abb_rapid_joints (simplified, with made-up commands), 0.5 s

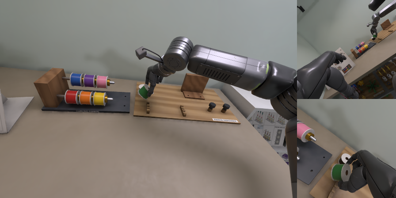R joints 138 50 -110 96 79 -65 65, 650 -250 888, 7 14 -99, 97 -23 3, 33, tips 15 12 124, 15 77 125, 6 45 63, -10 42 57, -22 42 52. L joints 150 108 -37 128 136 -97 22, 200 330 1066, 45 -21 -87, -79 37 -50, 96, tips 15 12 123, 21 -106 124, 4 -106 125, -13 -107 122, -28 -104 102. Torso joints 97. Base. Head -24 20. Camera 240 -37 1171, 71 -39 -59, -39 -91 13
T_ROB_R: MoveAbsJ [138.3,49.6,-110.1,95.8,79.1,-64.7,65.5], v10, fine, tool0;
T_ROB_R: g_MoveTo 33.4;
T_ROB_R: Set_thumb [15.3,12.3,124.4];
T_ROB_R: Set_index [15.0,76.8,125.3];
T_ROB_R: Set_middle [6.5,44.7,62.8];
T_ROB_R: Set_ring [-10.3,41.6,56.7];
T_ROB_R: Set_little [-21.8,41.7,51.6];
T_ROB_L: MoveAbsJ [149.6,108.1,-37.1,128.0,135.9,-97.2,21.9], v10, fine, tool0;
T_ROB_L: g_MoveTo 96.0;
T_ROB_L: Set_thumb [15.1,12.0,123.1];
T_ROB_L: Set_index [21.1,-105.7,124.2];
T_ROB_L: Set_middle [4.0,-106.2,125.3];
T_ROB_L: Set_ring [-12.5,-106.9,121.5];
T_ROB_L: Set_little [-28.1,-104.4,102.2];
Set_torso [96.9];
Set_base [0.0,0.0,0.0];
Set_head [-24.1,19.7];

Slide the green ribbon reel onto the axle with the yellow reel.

T_ROB_R: MoveAbsJ [131.7,57.1,-106.4,101.1,79.0,-49.1,76.7], v80, fine, tool0;
T_ROB_R: g_MoveTo 18.3;
T_ROB_R: Set_thumb [14.3,25.3,123.5];
T_ROB_R: Set_index [16.1,65.3,123.4];
T_ROB_R: Set_middle [6.5,44.8,62.7];
T_ROB_R: Set_ring [-10.5,41.8,56.6];
T_ROB_R: Set_little [-21.7,41.5,50.7];
T_ROB_L: MoveAbsJ [149.6,108.5,-37.7,128.3,135.9,-96.9,21.5], v10, fine, tool0;
Set_torso [98.5];
Set_base [0.1,0.0,0.0];
